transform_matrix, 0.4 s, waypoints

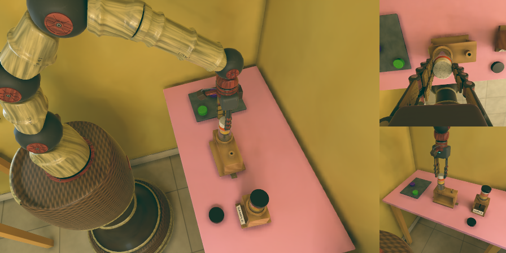R 603 -86 226, -1 0 -100, -17 -99 1, 41. Base. Camera 369 -556 1035, 11 52 -85, 93 -34 -9
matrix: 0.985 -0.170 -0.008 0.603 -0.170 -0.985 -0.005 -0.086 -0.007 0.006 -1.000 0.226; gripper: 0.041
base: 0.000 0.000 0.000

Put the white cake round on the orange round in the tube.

matrix: 0.985 -0.170 -0.010 0.602 -0.170 -0.985 -0.005 -0.086 -0.009 0.006 -1.000 0.216; gripper: 0.052
